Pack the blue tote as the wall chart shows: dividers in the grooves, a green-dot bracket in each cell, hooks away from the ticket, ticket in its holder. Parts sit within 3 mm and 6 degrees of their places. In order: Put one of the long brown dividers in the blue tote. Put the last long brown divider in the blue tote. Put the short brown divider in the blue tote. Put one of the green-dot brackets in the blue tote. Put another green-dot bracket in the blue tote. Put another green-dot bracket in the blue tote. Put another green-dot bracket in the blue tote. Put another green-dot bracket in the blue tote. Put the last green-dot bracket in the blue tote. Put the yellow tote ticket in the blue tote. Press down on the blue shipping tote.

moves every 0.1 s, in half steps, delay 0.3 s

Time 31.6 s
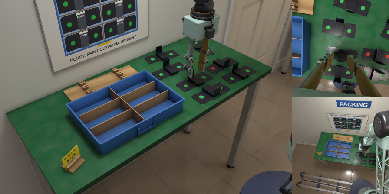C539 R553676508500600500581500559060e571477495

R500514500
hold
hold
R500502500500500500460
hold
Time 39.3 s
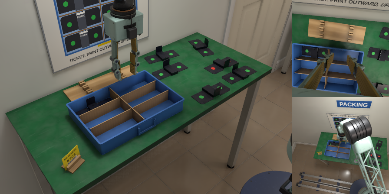C539 R483661491498600499581502559060e553481469

R581502573
R579506575500502497500
R579508575
R579510575502502496500
R580514572
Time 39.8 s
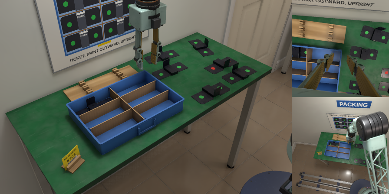C539 R504661509499600499581502558060e563477482

R572522565503502497500
R556530552
R535532533
R517532514
R504524502
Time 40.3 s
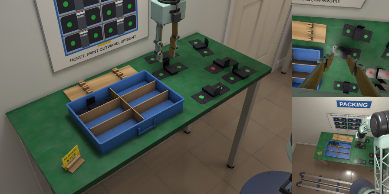C539 R525665527499600499582502557060e571477496

hold
hold
hold
hold
R500520500
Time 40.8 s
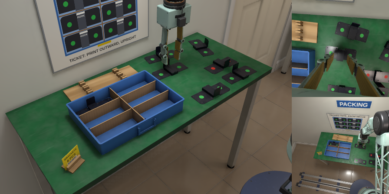C539 R528671530500600500582500557060e570480499

R500538503
R500554503
R500552500
R500544500
R500532500
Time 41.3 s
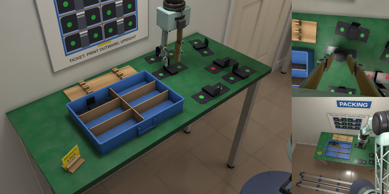C539 R528676530500600500582500557060e566485501

R502514499
hold
R500500500
R500500500500502500460
hold
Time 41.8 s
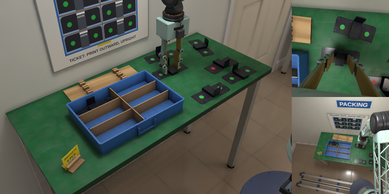C539 R528684530500600500582500557060e563490504

hold
hold
hold
hold
hold
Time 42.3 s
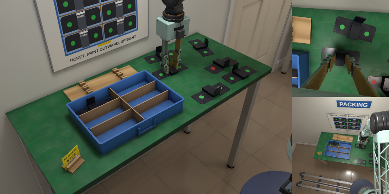C539 R528684530500600500583500556036e563490504

hold
R500480500
R500456500
R499428498
R495418494
R477422469499498498500
R457436442
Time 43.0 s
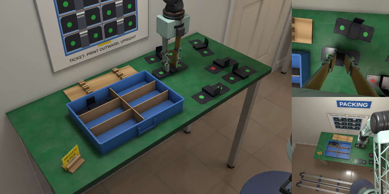C539 R528678530499600501583500556036e567484501

R441458422
R433472412499498498500
R434482410
R434488410
R434492410497498503500
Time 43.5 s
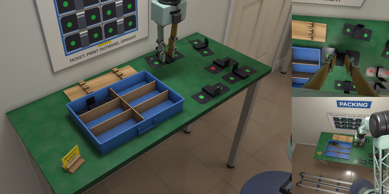C539 R518662518500600501583499556036e567474485

R434496410
R434498410
R434500410497498503500
R434502410
R432500408497498503500
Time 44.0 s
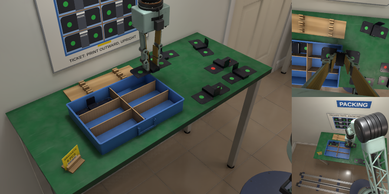C539 R501659495501600501582499558036e558475468

R432502408
R434504410497498503500
R432506411
R432506411497498503500
R434512410
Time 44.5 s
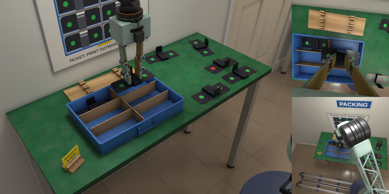C539 R483659472501600501581499559036e549480453

R436516413
R445522426498498504500
R459528443
R476530468
R491528489
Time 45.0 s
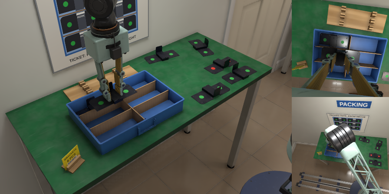C539 R466662449501600501580498560036e540488439

R498518501
R500506503498500501500
hold
hold
R500516500
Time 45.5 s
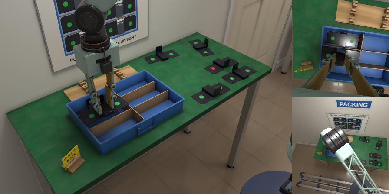C539 R461668444500600500580500560036e536492437

R502530499500502500500
R500544500
R501544502
R500546500
R500544500
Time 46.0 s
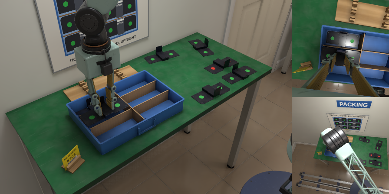C539 R461672443500600500580500560036e534495438

R500536500
R500524500
R502512499
hold
hold
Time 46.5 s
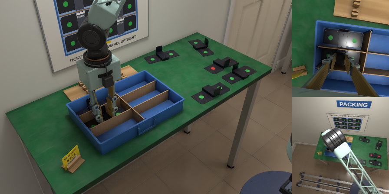C539 R461682444500600500580500560036e530502438

R500502500500500500524
hold
hold
hold
hold
hold
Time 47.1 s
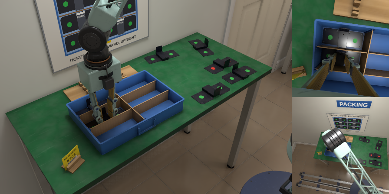C539 R461683443500600500580500560041e529502438

R501490502
R501468502
R500440500
R502418499
R523418509
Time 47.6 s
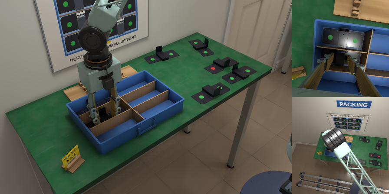C539 R462682444500600500580500560060e531500438

R558436527
R588460541
R603476547
R608484546
R608490546499502496500
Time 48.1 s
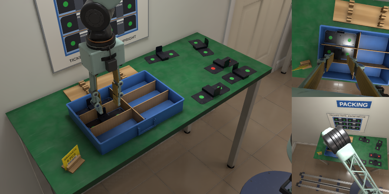C539 R469664447499600500580501560060e543484440

R607494549
R607498549501502494500
R609498548
R609500548
R607500549
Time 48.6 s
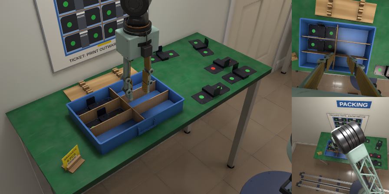C539 R497661458498600499581502559060e556472449

R607502549502502496500
R609502548
R608504546
R606506547
R607506549
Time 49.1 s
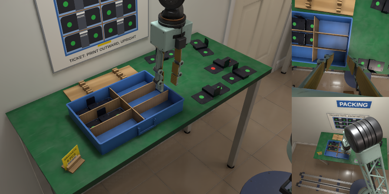C539 R525661470498600500581502558060e567465459

R607510549501502494500
R608514546
R597522542
R580530535
R555534522
